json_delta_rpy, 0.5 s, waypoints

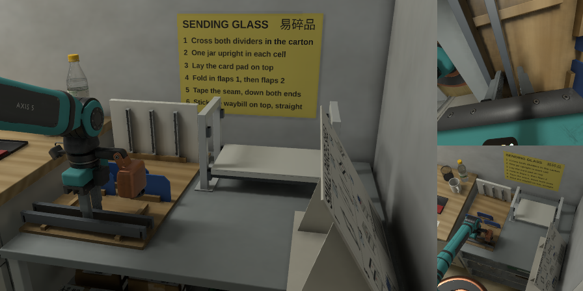R 470 185 36, 0 0 -100, 90 43 0, 29. Base. Camera 33 -552 509, 71 60 -36, 64 -77 -2

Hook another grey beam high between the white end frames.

{"arm": {"position": {"x": -0.1, "y": -0.2, "z": 7.8}, "rotation": {"roll": 0.0, "pitch": -0.4, "yaw": -0.3}, "grip": 0.00}, "base": {"forward": -0.2, "left": 0.1, "turn_left": 0.0}}
